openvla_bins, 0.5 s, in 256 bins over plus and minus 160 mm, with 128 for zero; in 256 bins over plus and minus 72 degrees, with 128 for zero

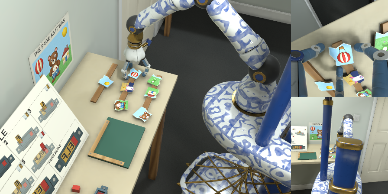R -52 -111 1691, -5 69 72, 31 70 -64, 73, tips 0 -45 146, 39 22 147, -38 22 147. Camera 1164, 5 -69 -72

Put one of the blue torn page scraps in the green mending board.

128 128 128 128 128 128 102 128 135 128 122 124 128 134 124 128
